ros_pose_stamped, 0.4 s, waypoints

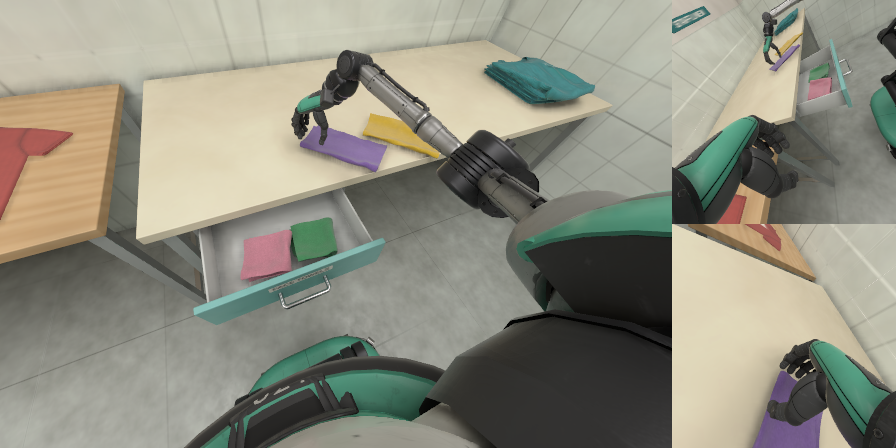R 672 -204 865, 0 0 -100, 72 69 0, 50, tips 15 14 124, 21 80 125, 4 80 125, -13 79 121, -28 82 109. L 418 478 952, 3 -10 -99, -46 88 -10, 35, tips 15 -22 124, 21 -72 125, 4 -72 125, -12 -72 122, -28 -75 109. Base. Head -23 49. Camera 132 -32 1265, 49 -26 -83, -39 -92 5
right_pose: {position: {x: 0.6717, y: -0.2037, z: 0.8653}, orientation: {x: -0.394, y: -0.919, z: 0.000, w: 0.000}}
right_gripper: {position: 0.0505}
right_thumb: {thumb_x: 0.0152, thumb_y: 0.0141, thumb_z: 0.1241}
right_index: {index_x: 0.0211, index_y: 0.0795, index_z: 0.1251}
right_middle: {middle_x: 0.0041, middle_y: 0.0796, middle_z: 0.1250}
right_ring: {ring_x: -0.0129, ring_y: 0.0793, ring_z: 0.1214}
right_little: {little_x: -0.0276, little_y: 0.0820, little_z: 0.1095}
left_pose: {position: {x: 0.4179, y: 0.4781, z: 0.9519}, orientation: {x: -0.236, y: 0.970, z: -0.051, w: 0.005}}
left_gripper: {position: 0.0353}
left_thumb: {thumb_x: 0.0150, thumb_y: -0.0220, thumb_z: 0.1241}
left_index: {index_x: 0.0210, index_y: -0.0721, index_z: 0.1251}
left_middle: {middle_x: 0.0040, middle_y: -0.0723, middle_z: 0.1253}
left_ring: {ring_x: -0.0124, ring_y: -0.0721, ring_z: 0.1216}
left_little: {little_x: -0.0275, little_y: -0.0747, little_z: 0.1089}
base: {forward: 0.0000, left: 0.0000, turn_left: 0.000}
head: {pan: -0.400, tilt: 0.849}

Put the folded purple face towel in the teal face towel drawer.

right_pose: {position: {x: 0.6717, y: -0.2025, z: 0.8656}, orientation: {x: -0.394, y: -0.919, z: 0.000, w: 0.000}}
right_thumb: {thumb_x: 0.0154, thumb_y: 0.0133, thumb_z: 0.1246}
right_index: {index_x: 0.0212, index_y: 0.0796, index_z: 0.1259}
right_middle: {middle_x: 0.0041, middle_y: 0.0797, middle_z: 0.1250}
right_little: {little_x: -0.0277, little_y: 0.0813, little_z: 0.1099}
left_pose: {position: {x: 0.4178, y: 0.4795, z: 0.9513}, orientation: {x: -0.236, y: 0.970, z: -0.052, w: 0.005}}
left_gripper: {position: 0.0351}
left_thumb: {thumb_x: 0.0148, thumb_y: -0.0221, thumb_z: 0.1241}
left_middle: {middle_x: 0.0038, middle_y: -0.0729, middle_z: 0.1248}
left_ring: {ring_x: -0.0124, ring_y: -0.0720, ring_z: 0.1214}
base: {forward: 0.0000, left: -0.0873, turn_left: 0.000}
